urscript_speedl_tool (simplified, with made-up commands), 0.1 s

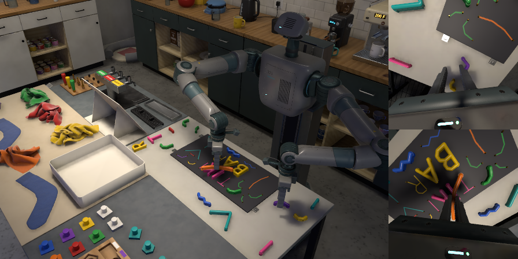R 93 1098 1269, -1 100 0, -8 0 -100, 10. L 355 1103 1040, -1 100 -2, 25 2 97, 38. Base. Camera 1171, -1 57 82, 100 1 0

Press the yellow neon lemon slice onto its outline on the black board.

right: speedl(in_tool([0.261, 0.087, 0.004, 0.00, 0.02, -0.99]), a=5)
right: rq_move(255)
left: speedl(in_tool([-0.194, -0.046, 0.043, -0.04, 0.00, 0.02]), a=5)
left: rq_move(179)
set_base([0.000, 0.000, 0.00])
